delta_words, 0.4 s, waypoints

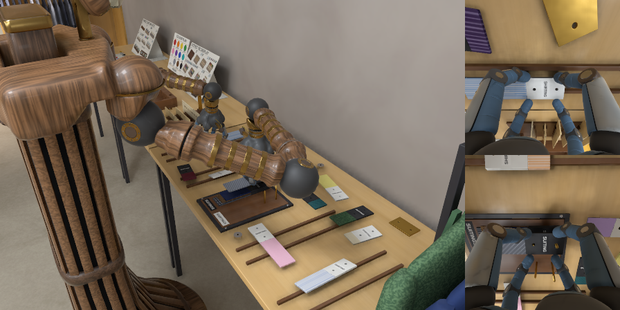R 56 849 1339, -3 100 5, 95 4 -30, 68, tips 0 -44 178, 45 -3 178, -3 44 178, -44 3 178. L -149 900 1754, -13 96 23, -30 19 -93, 71, tips 0 45 179, 47 0 179, 0 -46 179, -46 0 180. Base. Camera 928, -2 49 87, 100 4 0

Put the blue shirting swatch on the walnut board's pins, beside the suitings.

R down 20 away 1 tipnear 2 tipright 1 close 15t500504499i493503498m502494498r506498498 L left 1 down 2 away 1 tipaway 0 close 18t500494497i489500496m500510496r512500496 B500500500
